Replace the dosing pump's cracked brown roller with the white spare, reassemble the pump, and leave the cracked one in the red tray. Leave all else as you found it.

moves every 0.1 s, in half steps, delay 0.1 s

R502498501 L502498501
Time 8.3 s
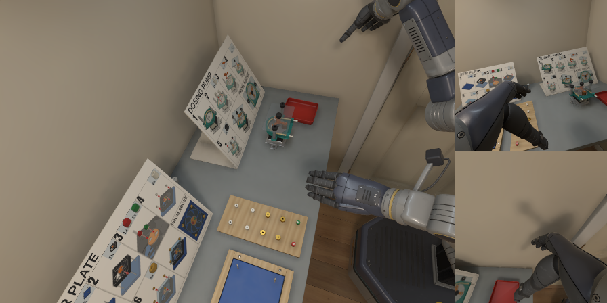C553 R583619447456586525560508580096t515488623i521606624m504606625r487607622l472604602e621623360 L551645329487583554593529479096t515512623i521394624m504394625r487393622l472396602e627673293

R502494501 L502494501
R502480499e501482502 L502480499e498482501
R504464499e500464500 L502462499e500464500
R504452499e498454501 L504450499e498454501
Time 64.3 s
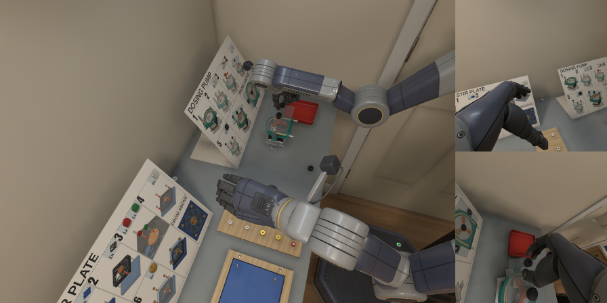C553 R533674428500600500576500565027t515526624i524568625m507568625r490540566l479539560e584637382 L500630320490583555592529474096t515512623i521394624m504394625r487393622l472396602e574658279

hold
Rt500505500i500497500m500497500
R504498501i500496500m500496500
Rt500505500i500496500m500496500
R504498499500498500500t500504500i500496500m500496500
R502498499500494500500t500505500i500496500m500496500
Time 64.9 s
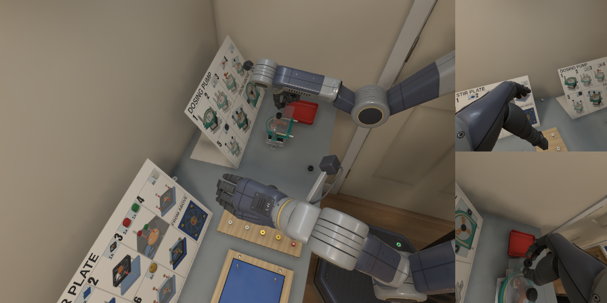C553 R533674428500600500576500565019t515530624i524564625m507564625r490540566l479539560e584637382 L500630320490583555592529474096t515512623i521394624m504394625r487393622l472396602e574658279

R502498499500488500500t500499500i500496500m500496500
R502498499500476500500i499500500m500496500
R502498499500458500500t500506498i499498499m500499499
R502500499500428500500t501515496i499495498m499496498r500500498l500501498
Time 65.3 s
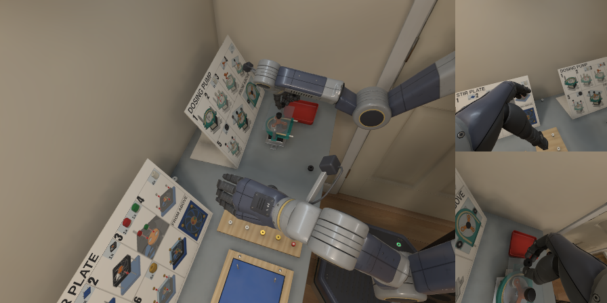C553 R533674428500600500569500573016t515530625i524561626m507561625r490540566l479539560e586639382 L500630320490583555592529474096t515512623i521394624m504394625r487393622l472396602e574658279

R502500499500402500500t502520494i499492497m499494496r500500497l500500497
R504498501500390500500t501517495i499492498m500493497r500500497
R504498501500388500500t501518494i499491497m500492497r500500497l501500497
R504500501500390500500t501519493i498490497m500492497r500500497
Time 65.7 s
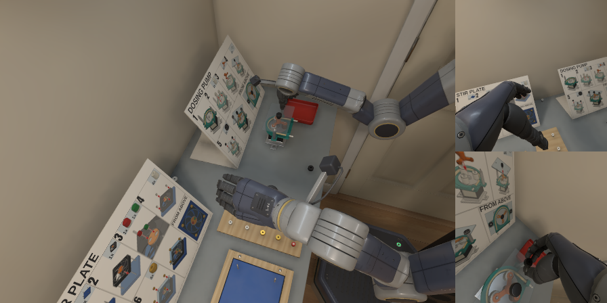C553 R533674428500600500509500600012t515534624i524561625m506560624r490540564l479539557e601651381 L500630320490583555592529474096t515512623i521394624m504394625r487393622l472396602e574658279

R504500501500390500500r500500497l501501498
R504500501500388500500r500500497l500501498
R502500501500388500500
R502500501498388501500r500501497l500500498
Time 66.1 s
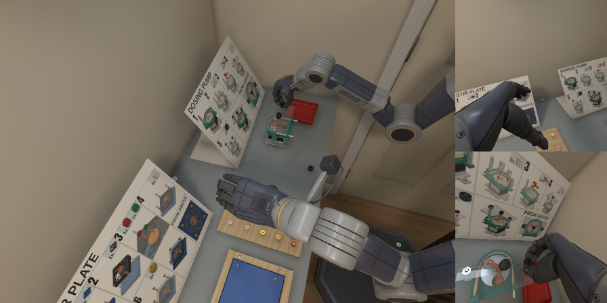C553 R533674428501600500425500566011t516534624i523561625m506560625r490540560l479540554e617658384 L500630320490583555592529474096t515512623i521394624m504394625r487393622l472396602e574658279

R502500501498388501500
R502500501498388501500l500501498
R502498501498388501500
R502498501500388500500r500501499
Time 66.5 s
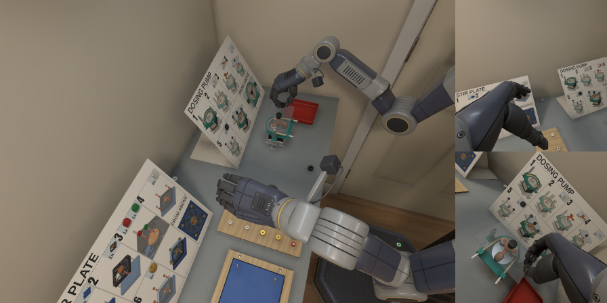C553 R533674429501600500401501489011t516534624i523561625m506560625r490541557l478541552e613654395 L500630320490583555592529474096t515512623i521394624m504394625r487393622l472396602e574658279

R500498500500388500500
R500498500498388501500
R502498499498390501500t500518493r499501499l500501500
R502498499500394500500
